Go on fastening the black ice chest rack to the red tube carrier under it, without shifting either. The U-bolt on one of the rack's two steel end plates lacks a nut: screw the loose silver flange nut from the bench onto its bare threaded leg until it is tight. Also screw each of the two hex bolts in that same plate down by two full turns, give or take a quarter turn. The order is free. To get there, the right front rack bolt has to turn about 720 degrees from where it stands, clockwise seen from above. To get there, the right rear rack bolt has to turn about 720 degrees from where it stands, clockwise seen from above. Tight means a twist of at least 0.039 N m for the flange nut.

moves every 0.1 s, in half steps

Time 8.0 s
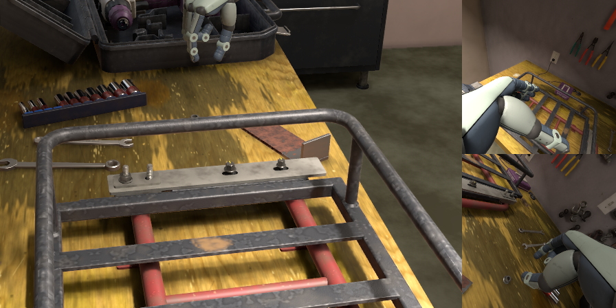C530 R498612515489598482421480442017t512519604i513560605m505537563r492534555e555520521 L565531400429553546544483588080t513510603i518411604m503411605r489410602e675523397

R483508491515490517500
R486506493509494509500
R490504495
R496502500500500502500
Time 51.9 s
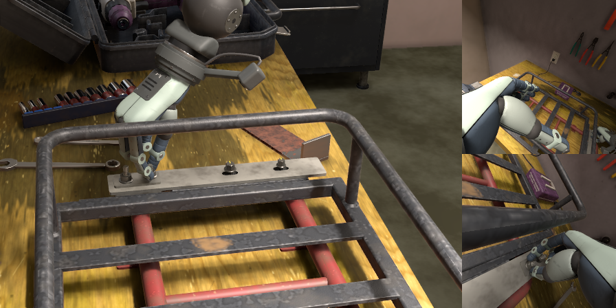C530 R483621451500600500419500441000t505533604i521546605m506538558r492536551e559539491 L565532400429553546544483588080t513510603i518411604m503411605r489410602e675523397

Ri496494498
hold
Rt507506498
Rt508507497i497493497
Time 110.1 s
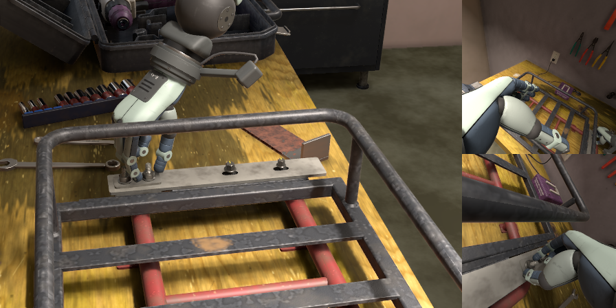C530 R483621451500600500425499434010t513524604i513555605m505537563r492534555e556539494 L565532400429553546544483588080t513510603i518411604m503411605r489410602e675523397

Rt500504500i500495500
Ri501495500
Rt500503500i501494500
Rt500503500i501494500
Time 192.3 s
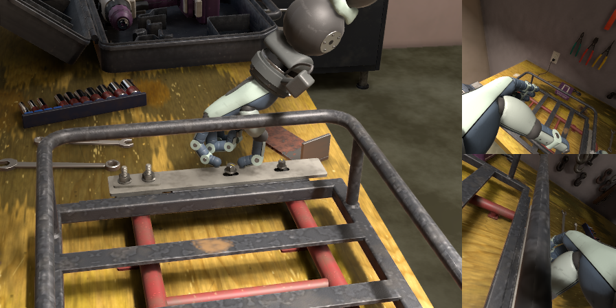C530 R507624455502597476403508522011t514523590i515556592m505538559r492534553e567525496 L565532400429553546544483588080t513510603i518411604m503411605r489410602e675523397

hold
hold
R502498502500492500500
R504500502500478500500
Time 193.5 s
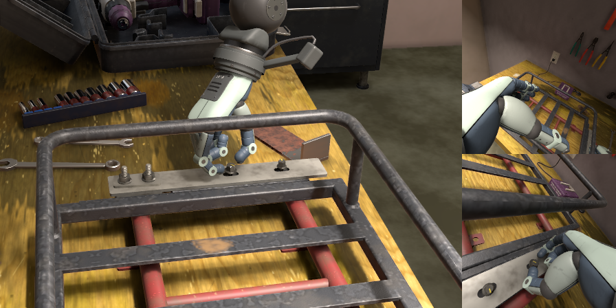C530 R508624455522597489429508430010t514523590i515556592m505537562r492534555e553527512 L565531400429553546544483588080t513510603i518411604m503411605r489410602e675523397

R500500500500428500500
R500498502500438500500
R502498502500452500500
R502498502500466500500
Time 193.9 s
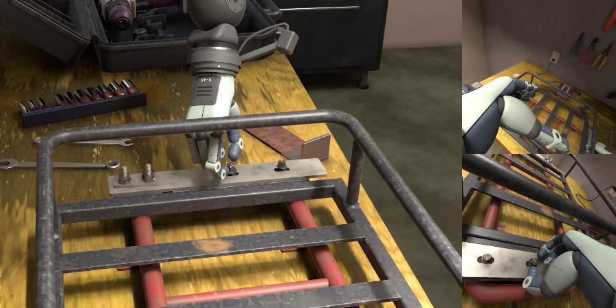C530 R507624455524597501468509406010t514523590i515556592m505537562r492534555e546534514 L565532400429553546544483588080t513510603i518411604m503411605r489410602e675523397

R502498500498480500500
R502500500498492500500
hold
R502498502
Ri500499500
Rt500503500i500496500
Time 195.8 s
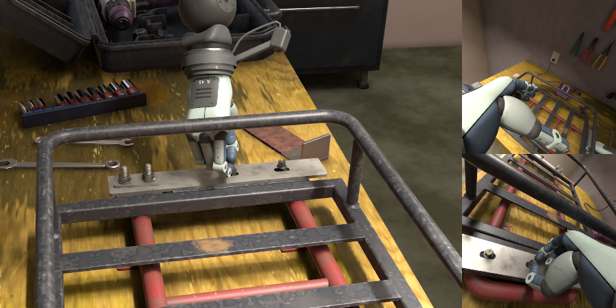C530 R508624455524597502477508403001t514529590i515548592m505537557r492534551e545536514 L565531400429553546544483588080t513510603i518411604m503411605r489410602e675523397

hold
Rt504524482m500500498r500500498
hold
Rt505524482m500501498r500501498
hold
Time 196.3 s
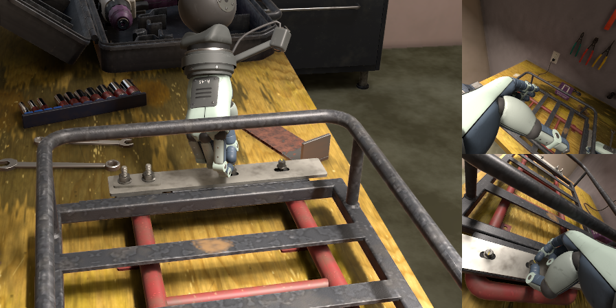C530 R508624455524597502477508403001t514529591i515548593m506537554r492534548e545536514 L565532400429553546544483588080t513510603i518411604m503411605r489410602e675523397

R502500504500510500500
R502500504500526500500
R502500504500536500500i506476478r500501499
R502500504500538500500
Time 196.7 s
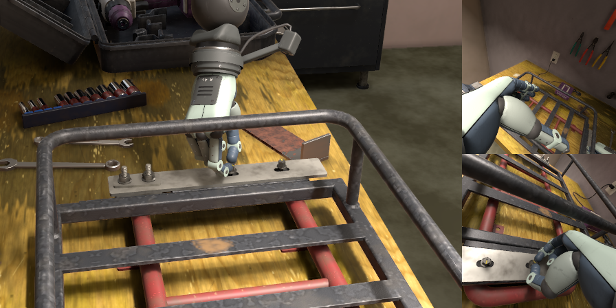C530 R507624455524597497458508410001t513529590i515547593m506538553r492535547e547533514 L565532400429553546544483588080t513510603i518411604m503411605r489410602e675523397

R504500504500538500500
R504500504500536500500
R504500504500534500500
R504500504502536500500
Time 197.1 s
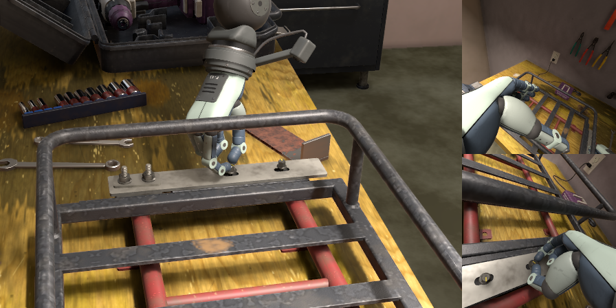C530 R507624455522597491435508424000t511530590i516547593m506538553r492536547e551528513 L565532400429553546544483588080t513510603i518411604m503411605r489410602e675523397

R504500504500538500500
R504500504500538500500
R504500504500538500500
R504500504500540500500
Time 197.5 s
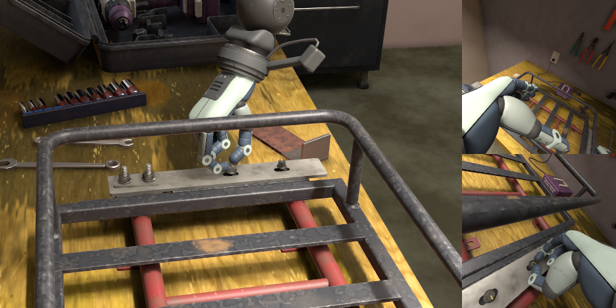C530 R507624455519597485416508446000t511530590i516547593m506538553r492536547e555525510 L565532400429553546544483588080t513510603i518411604m503411605r489410602e675523397

R504500504500540498500
R504500504500538498500
R506500504500538500500
R506500504500540500500
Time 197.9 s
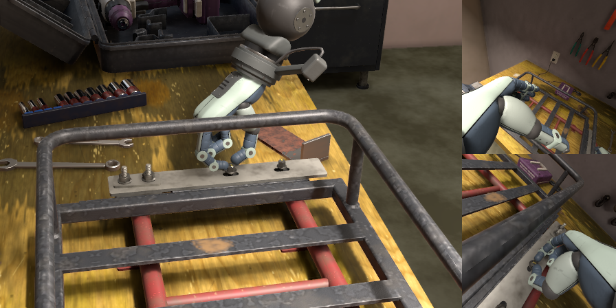C530 R507624455514597480404508472000t511530590i516547593m506538553r492536547e560523506 L565532400429553546544483588080t513510603i518411604m503411605r489410602e675523397

R506500504500540498500
R506500504500540498500
R506500504500540500500
R506500502500540500500
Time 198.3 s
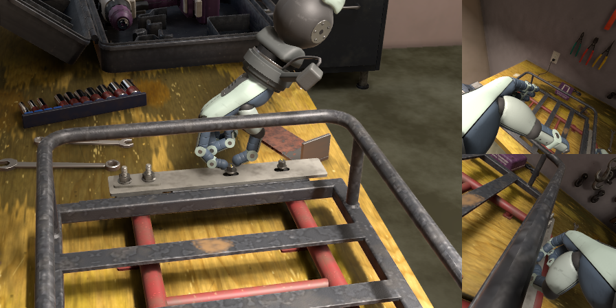C530 R507624455508597477400508498000t511530590i516547593m506538553r492536547e564523501 L565532400429553546544483588080t513510603i518411604m503411605r489410602e675523397

R506500502500538498500
R506500502500534498500
R506500502500524500500
Rt509523483
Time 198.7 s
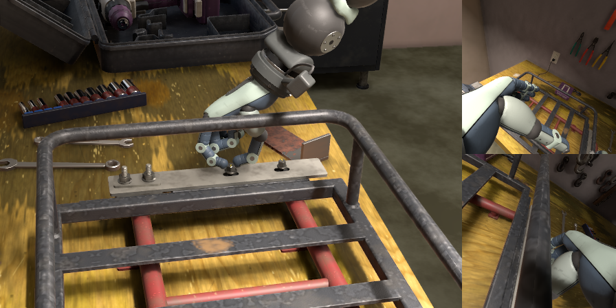C530 R507624455502597476403507522000t511530590i516547593m506538553r492536547e567525497 L565532400429553546544483588080t513510603i518411604m503411605r489410602e675523397

hold
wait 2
R502498504500500500500
hold
hold
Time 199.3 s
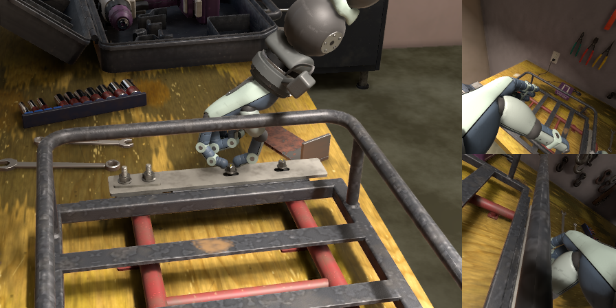C530 R507624456502597476403507522000t511530590i516547593m506538553r492536547e567525496 L565532400429553546544483588080t513510603i518411604m503411605r489410602e675523397

R502498502
Rt507516490i503483487
Rt502504498i501495497
Rt500499500i500501500
hold
Rt500498500i500502500
Ri500502500
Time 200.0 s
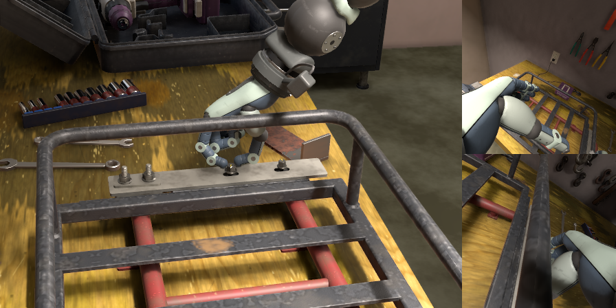C530 R508623455502597476403507522002t511528590i516549593m506538553r492536547e567525496 L565531400429553546544483588080t513510603i518411604m503411605r489410602e675523397

Rt500496500i500504500
Rt501494500i499507499m500499503r500499503
Rt502496500m500500505r500499504
Rm500500505r500500505
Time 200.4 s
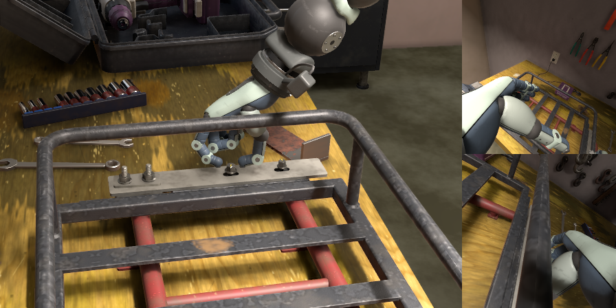C530 R508623455502597476403507522010t513524590i515555592m506537557r492535550e567525496 L565532400429553546544483588080t513510603i518411604m503411605r489410602e675523397

Rt502500501i499501500m500500505r500499505
Rm500499504r500499504
Rt501500500m500499504r500499503
hold
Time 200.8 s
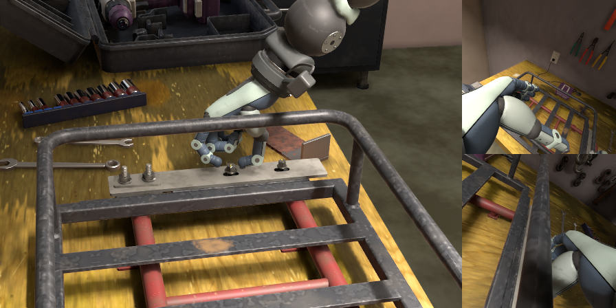C530 R508623455502597476403507522010t514524591i515556592m506536562r492534555e567525496 L565532400429553546544483588080t513510603i518411604m503411605r489410602e675523397

R502500504500496500500
R502500502498484498500
R500500502498468498500
R500500502500450500500
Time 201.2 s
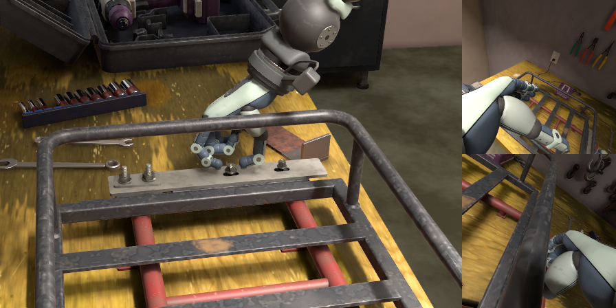C530 R508624455507597477400508505010t514524590i515556592m506536562r492534555e565524499 L565532400429553546544483588080t513510603i518411604m503411605r489410602e675523397

R498500504500436500500
R498498502500428500500
R498498502500426500500
R498498502498424500500
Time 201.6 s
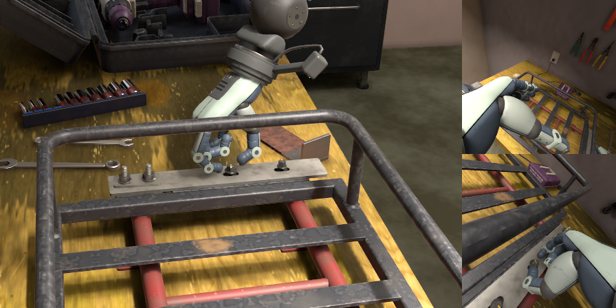C530 R508624455518597484412509453010t514524590i515556592m506536562r492534555e558524508 L565531400429553546544483588080t513510603i518411604m503411605r489410602e675523397

R500498502498424500500
R500500500500424500500
R500500500500426502500
R500498500500434502500
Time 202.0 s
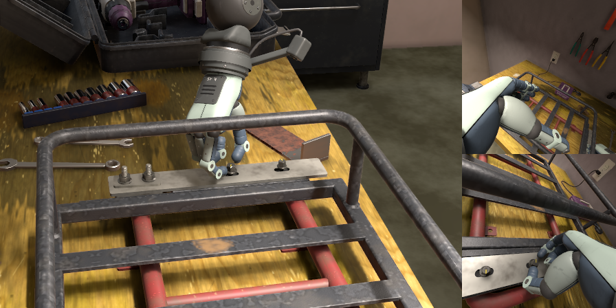C530 R507624455523597496451508413010t514523590i515556592m506536562r492534555e549530514 L565532400429553546544483588080t513510603i518411604m503411605r489410602e675523397

R502498502500444500500
R502498502500460500500
R502500502500474500500
R502498500498488500500
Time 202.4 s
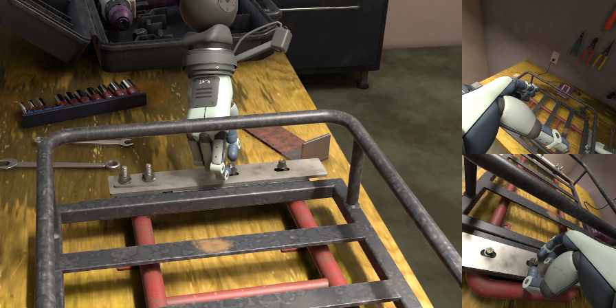C530 R507624455523597503477509403010t514523590i515556592m506536562r492534555e545536514 L565531400429553546544483588080t513510603i518411604m503411605r489410602e675523397

hold
R502498502500500500500
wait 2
R502500500500502500500t500502500i500497500
R502500500500504500500t500505500i500495500
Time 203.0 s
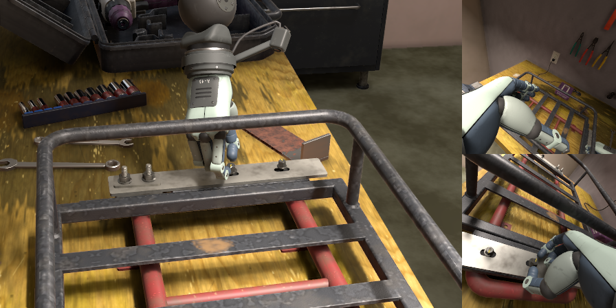C530 R507624455523597503477508403009t514524590i515555592m506536562r492534555e545536515 L565531400429553546544483588080t513510603i518411604m503411605r489410602e675523397

Rt500504500i500495500
Rt500503500i501495500
Ri501494500
R502498502t500501500i501494500
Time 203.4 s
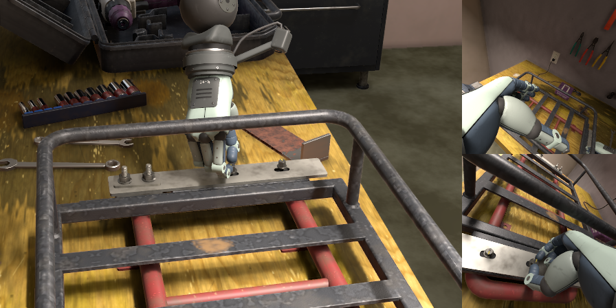C530 R507624455523597503476508403002t514528590i515548593m506536562r492534555e545536514 L565531400429553546544483588080t513510603i518411604m503411605r489410602e675523397

Rt500502500i500500499
Rt500499500i500498499
Rt501503498i501494497m500500499r500500499
Rm500500498
Rt500503499i501493497r500500498
Rt500504498m500500498
Rt500505498i501493496
Rt501506497i502492495m500500498r500500499
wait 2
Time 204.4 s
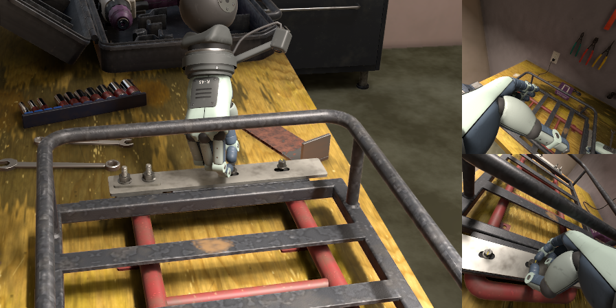C530 R507624455523597503476508403001t515528590i516547593m506536559r492534553e545536514 L565532400429553546544483588080t513510603i518411604m503411605r489410602e675523397

Rt500508496i501490494r500501499
hold
Rt501509496i502489494m500500499
hold
Rt501510495i502488493r500500499
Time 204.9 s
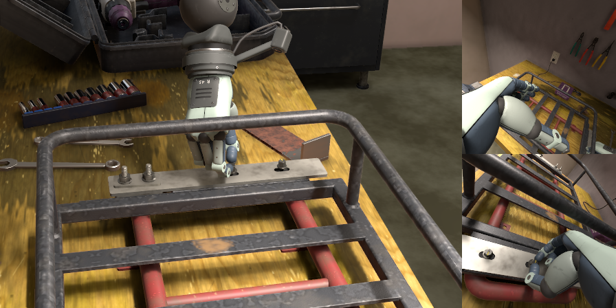C530 R507624455523597503476508403001t515529590i515547593m506536558r492535552e545536514 L565531400429553546544483588080t513510603i518411604m503411605r489410602e675523397

Rt502511494i503487492
hold
Rt501512494i502486491m500501499
R504500504500504500500
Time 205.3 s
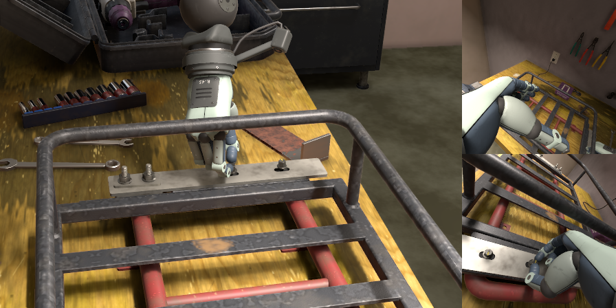C530 R507624455523597502475508403001t514529590i515547593m506537557r492535551e545536514 L565532400429553546544483588080t513510603i518411604m503411605r489410602e675523397

R504500504500518500500t502513493i503485490r500500499
R504500504500530500500
R504500504500536500500t503514492i504484489m500500499
R504500504500538500500
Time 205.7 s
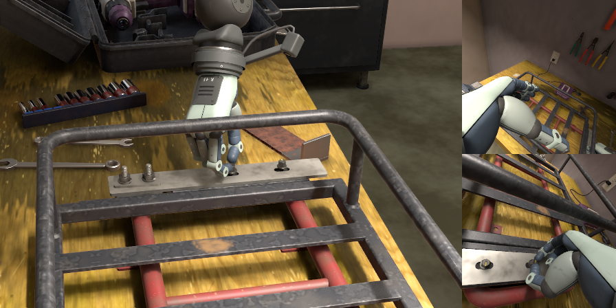C530 R507624455524597498457508410001t513529590i516547593m506537557r492535550e548532514 L565532400429553546544483588080t513510603i518411604m503411605r489410602e675523397

R504500504500536500500t504515491i504483488
R504500504500534500500
R504500504500536500500t505516490i504482487r500500499
R504500504500538500500
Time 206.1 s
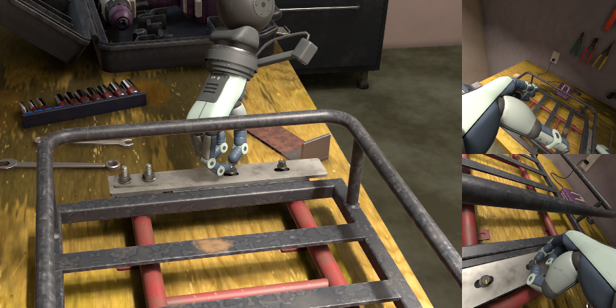C530 R507624455522597491432508427000t512529590i516547593m506537556r492535550e551528513 L565532400429553546544483588080t513510603i518411604m503411605r489410602e675523397

R504500506500540500500t506518490i505482486m500500499
R504500504500540500500t506518489i504481485r500501499
R504500504500540500500
R504500504500540498500t507519488i505480484
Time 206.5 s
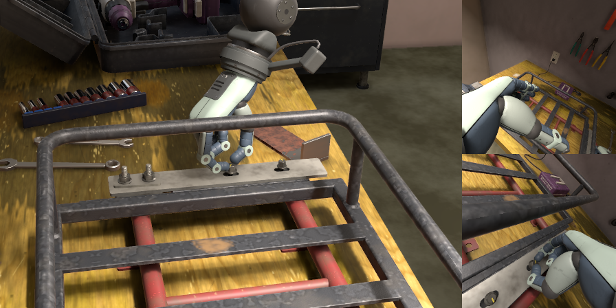C530 R507624455518597485416508446000t512529590i516547593m506537555r492536549e556525510 L565532400429553546544483588080t513510603i518411604m503411605r489410602e675523397

R506500504500540498500
R506500504500540500500t507520487i505479483m500500499
R506500504500540500500
R506500502500540500500t507521486i505478482r500500499
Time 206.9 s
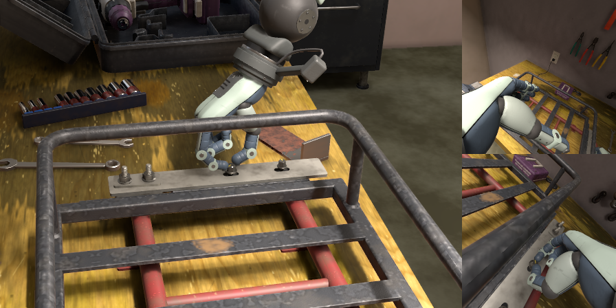C530 R507624455513597480403508477000t512530590i516547593m506537554r492536548e560523506 L565532400429553546544483588080t513510603i518411604m503411605r489410602e675523397

R506500502500540500500
R506500502500540500500t508522484i506477480
R506500502500538498500
R506500502500538498500
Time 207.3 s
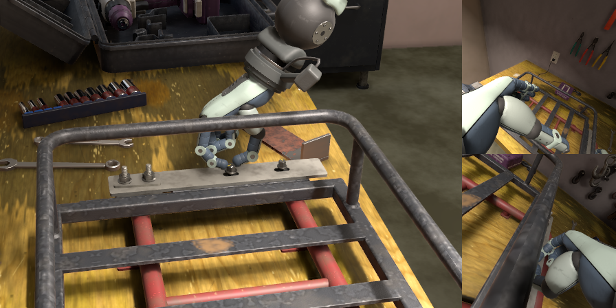C530 R507624456507597477400508505000t512530590i516547593m506537554r492536548e564524501 L565532400429553546544483588080t513510603i518411604m503411605r489410602e675523397

R506500500500536500500t508523483i506476479m500501499
R506500500500530500500
hold
R504502500500506498500
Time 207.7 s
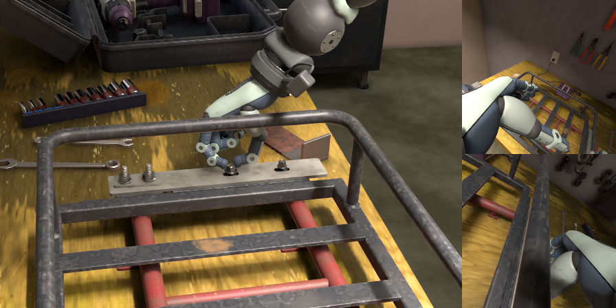C530 R507624456503597476403508522000t512530590i516547593m506538553r492536548e566525497 L565532400429553546544483588080t513510603i518411604m503411605r489410602e675523397

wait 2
Rt506519488i504480485
Rt502507497i501492496
Rt500499500i500501500
hold
Rt500498500i500501500
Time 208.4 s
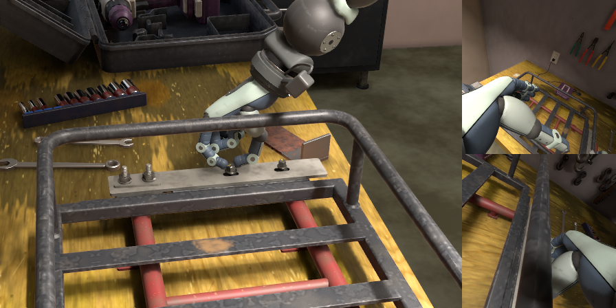C530 R508624455503597476403508523001t512530590i515548593m506538553r492536548e566525497 L565532400429553546544483588080t513510603i518411604m503411605r489410602e675523397

Ri500501500
Rt500496500i500503500
Rt501494500i499508499m500499503r500499502
Rt502495500i499509498m500499505r500499504
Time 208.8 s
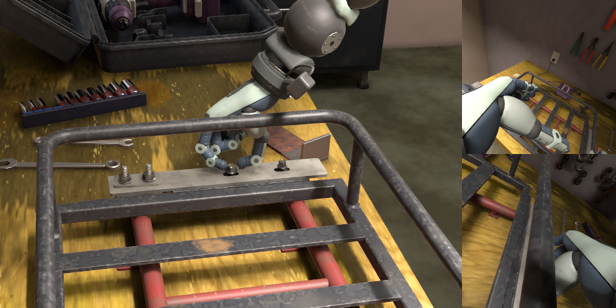C530 R508624455503597476403509523007t512526590i515552593m506538554r492535548e566525497 L565532400429553546544483588080t513510603i518411604m503411605r489410602e675523397

Rt502498500i499504498r500499505
Ri500500499m500500505r500499505
Rm500500504r500499504
Rm500500504
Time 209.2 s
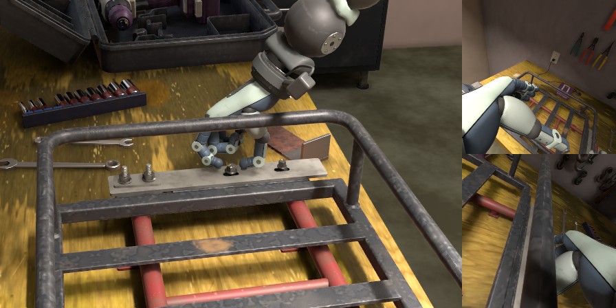C530 R508624455503597476403509523011t514523590i515556591m506537559r492534553e566525497 L565532400429553546544483588080t513510603i518411604m503411605r489410602e675523397

hold
R500498504500498502500
R500498504500486502500
R500498502498470500500
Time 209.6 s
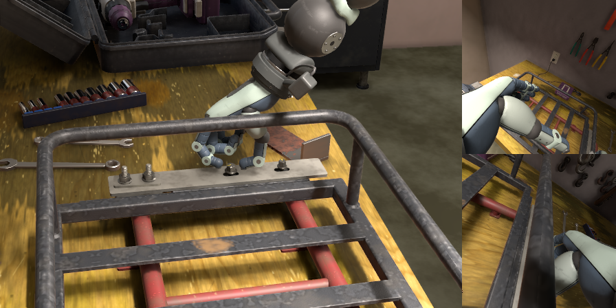C530 R508624455503597477402508518010t514523590i515556591m506537562r492534555e566525497 L565532400429553546544483588080t513510603i518411604m503411605r489410602e675523397

R500498504498452500500
R498498504500438500500
R498498504500430500500
R498498502500426500500
